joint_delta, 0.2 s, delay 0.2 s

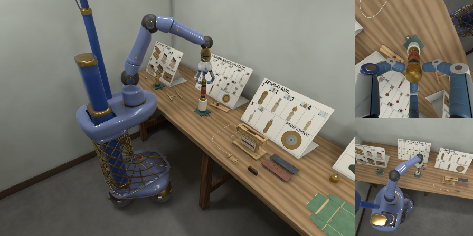R joints 23 21 -10 95 4 64 -148, 454 -238 1033, 0 1 -100, -39 92 1, 39, tips 0 -27 133, 24 14 132, -24 13 132. Torso joints 534. Base. Camera -375 -1141 1659, 45 66 -60, 82 -58 -3

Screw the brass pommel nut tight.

R497500496500502500520490t500506500i495497500m504498501 B500500500
